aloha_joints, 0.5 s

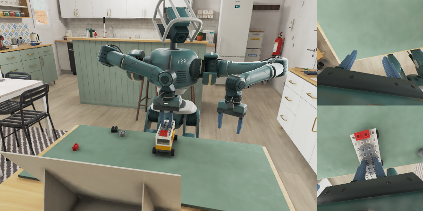R joints 109 7 -107 92 -72 75 79, 418 36 126, 1 0 -100, 2 -100 0, 25. L joints 121 73 -123 124 -84 83 23, 359 310 108, -1 1 -100, -44 -90 0, 75. Torso joints 351. Base. Camera 1256 173 546, -91 -19 -36, -21 98 1
[2.110, 1.266, -2.142, 2.169, -1.472, 1.451, 0.400, 0.68, 1.903, 0.125, -1.865, 1.609, -1.253, 1.317, 1.372, 0.22, 0.351, 0.000, 0.000, 0.000]

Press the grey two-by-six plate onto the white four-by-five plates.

[2.108, 1.265, -2.143, 2.168, -1.473, 1.449, 0.400, 0.68, 1.899, 0.124, -1.868, 1.609, -1.257, 1.313, 1.372, 0.36, 0.352, 0.000, 0.000, 0.000]
